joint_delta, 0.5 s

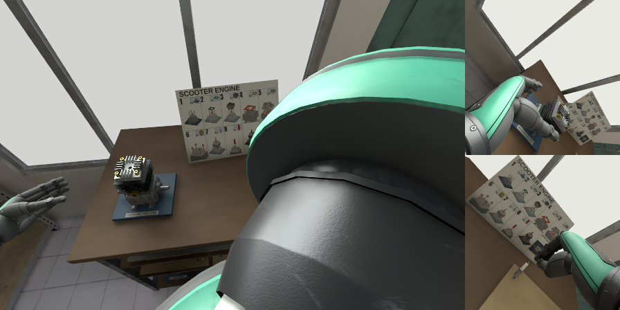R joints -60 3 50 140 23 -39 14, 180 -521 185, 18 -28 -94, 79 -52 31, 0, tips 16 45 122, 24 50 126, 6 45 123, -10 42 56, -22 42 51. L joints 33 12 -25 64 89 -53 28, 563 -22 216, -23 -97 -12, -92 18 35, 96, tips 15 12 123, 21 -106 124, 4 -106 125, -13 -107 122, -28 -104 102. Torso joints 445. Base. Head -54 48. Camera 46 -64 643, 39 -55 -74, -81 -58 0

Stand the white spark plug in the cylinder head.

R512587475510543467483500t501513494i497490496m499495497r500500500l500500500 L499501500502500500501500 B500500500
